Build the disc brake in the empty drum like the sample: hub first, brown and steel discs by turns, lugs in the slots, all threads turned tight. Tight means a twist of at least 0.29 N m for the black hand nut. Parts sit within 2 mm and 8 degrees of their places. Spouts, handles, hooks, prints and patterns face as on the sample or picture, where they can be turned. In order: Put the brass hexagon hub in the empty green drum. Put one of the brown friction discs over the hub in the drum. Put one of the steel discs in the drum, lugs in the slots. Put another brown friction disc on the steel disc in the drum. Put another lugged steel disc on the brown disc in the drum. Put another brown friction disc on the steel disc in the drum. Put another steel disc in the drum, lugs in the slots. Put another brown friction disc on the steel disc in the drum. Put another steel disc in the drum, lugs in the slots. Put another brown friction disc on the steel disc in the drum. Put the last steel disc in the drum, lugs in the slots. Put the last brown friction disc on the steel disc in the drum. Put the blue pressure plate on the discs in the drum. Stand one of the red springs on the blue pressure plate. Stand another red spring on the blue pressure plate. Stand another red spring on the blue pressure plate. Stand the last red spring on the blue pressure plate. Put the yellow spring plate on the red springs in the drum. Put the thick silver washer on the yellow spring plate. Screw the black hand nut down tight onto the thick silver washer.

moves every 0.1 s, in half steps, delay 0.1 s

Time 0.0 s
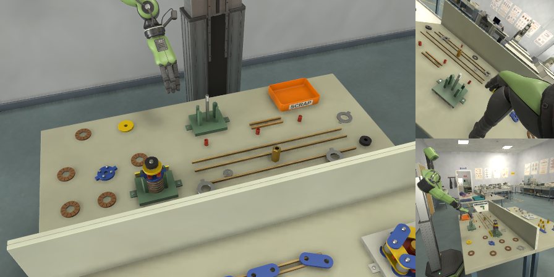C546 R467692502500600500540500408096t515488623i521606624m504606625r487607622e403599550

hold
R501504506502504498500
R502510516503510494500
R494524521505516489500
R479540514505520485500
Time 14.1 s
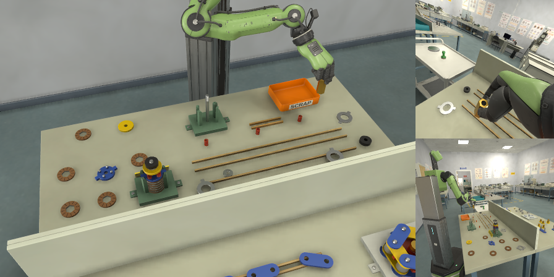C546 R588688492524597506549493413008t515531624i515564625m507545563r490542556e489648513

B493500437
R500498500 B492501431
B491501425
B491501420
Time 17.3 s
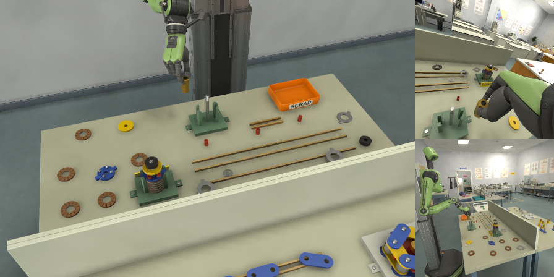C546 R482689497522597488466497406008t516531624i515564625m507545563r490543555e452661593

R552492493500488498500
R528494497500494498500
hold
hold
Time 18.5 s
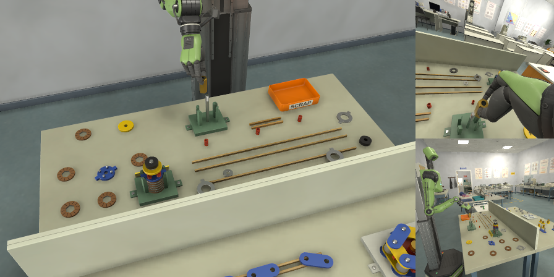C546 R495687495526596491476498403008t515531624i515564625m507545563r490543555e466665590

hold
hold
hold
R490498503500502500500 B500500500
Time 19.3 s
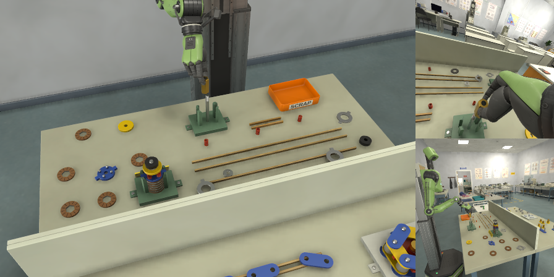C546 R495687495526596490476497403008t515531624i515564625m507545563r490543555e462664590

R496498500500502500500
hold
hold
hold
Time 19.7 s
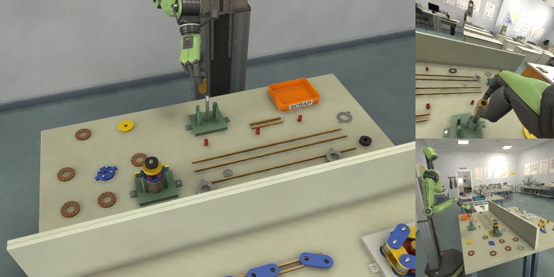C546 R493687495526596490475497403008t515531624i515564625m507545563r490543555e461664590

hold
hold
R514508497500496500500
R523516494502494498500
R522518496
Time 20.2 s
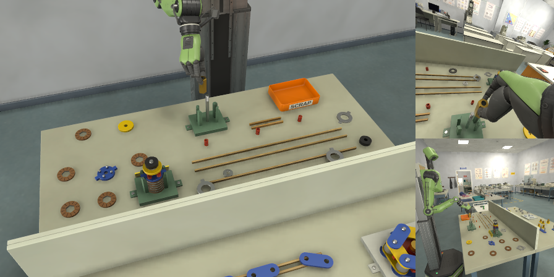C546 R494688495526596490476497403008t515531624i515564625m507545563r490543555e462664590

R510514499
R502514502
R498514502
R500522500498498500500
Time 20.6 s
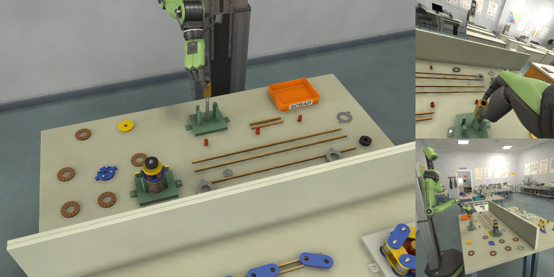C546 R497691495527596492477498403008t515531624i515564625m507545563r490543555e465665590

R500534500
R502546500500498500500
R500552500500498500500
R500560502
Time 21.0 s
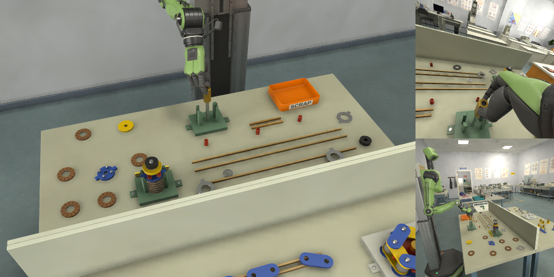C546 R497698494527596491479497402008t515531624i515564625m507545563r490543555e465665592

R500558500500498500500
R500558500
R500554500
R500550500500498500500
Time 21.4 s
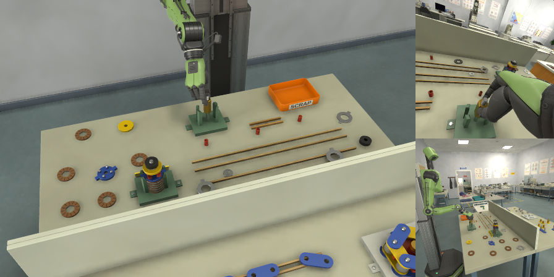C546 R497710495527596492480498402008t515531624i515564625m507545563r490543555e466665593

R500542500
R498530500
R498518500
R500508500
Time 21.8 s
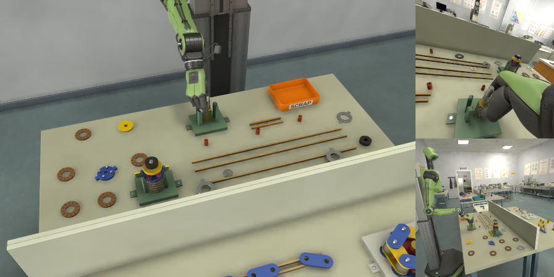C546 R497720495527596492481498402008t515531624i515564625m507545563r490543555e467665593

R500502500
hold
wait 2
Rt501513496i503485495
Rt500504499i501495499
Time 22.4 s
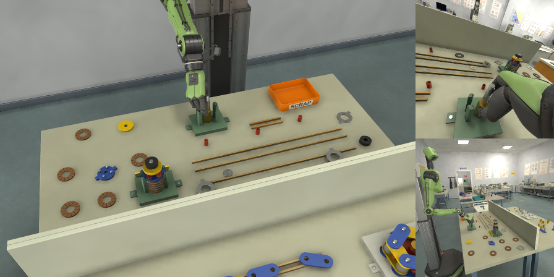C546 R497721495527596492481498402008t515531624i515564625m507545563r490543555e468665593

Rt500499500i500501500
Rt500498500i499502500
Rt500497500i499503500
Rt500497500i500503500
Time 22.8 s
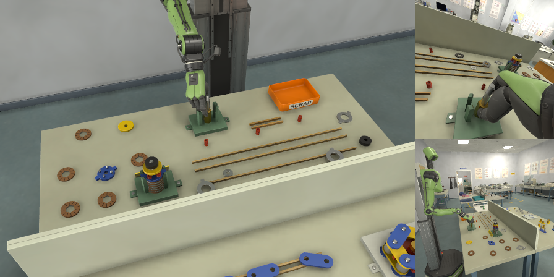C546 R497721495527596492481498402012t515529624i515566625m507545563r490543555e468665593

hold
Rt500498500m500499505r500498505
Rt500498500m500498507r500499505
Rm500498507r500499505
R500494500m500500502r500499506
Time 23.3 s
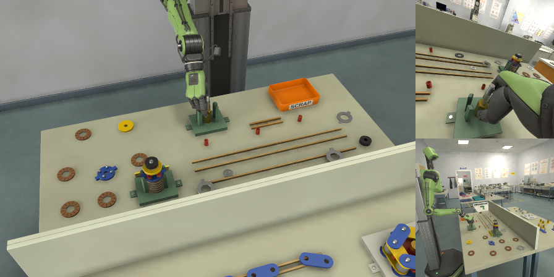C546 R497721495527596492481498402016t515526624i515569625m507543567r490542559e468665593

R500476500m500500502
R500456500m500500502r500499504
R500430500500502500500
R498416500500504500500m500500502
